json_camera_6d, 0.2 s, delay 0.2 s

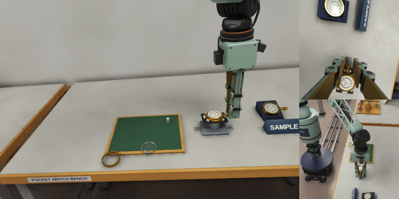R 280 32 742, 14 87 47, -5 48 -87, 24. Camera 489, -9 -87 -48
{"arm": {"position": [0.280, 0.032, 0.742], "rotation": [0.989, -0.097, -0.108, -0.048, 0.483, -0.874], "gripper": 0.024}}

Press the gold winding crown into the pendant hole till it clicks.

{"arm": {"position": [0.281, 0.036, 0.744], "rotation": [0.989, -0.098, -0.108, -0.047, 0.484, -0.874], "gripper": 0.024}}
